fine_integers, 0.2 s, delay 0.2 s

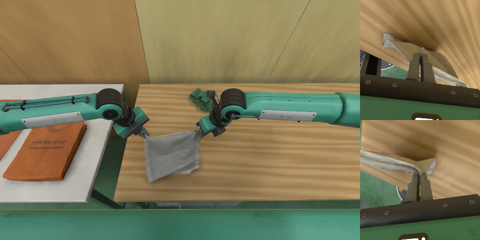R 473 -90 1042, 11 31 -95, 48 -85 -22, 4. L 474 140 1042, 11 -31 -94, 56 -77 31, 5. Base. Head 0 52. Camera 131 1 1576, 61 0 -79, 0 -100 0
47288,-8954,104208,-27699,-6921,-2618,423,47376,13970,104161,26762,8506,113,451,0,0,0,-14,9074

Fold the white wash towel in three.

51745,-9214,100024,-27783,-6837,-2869,0,51790,14166,99983,26801,8486,395,0,-6,10,-1,-30,9074
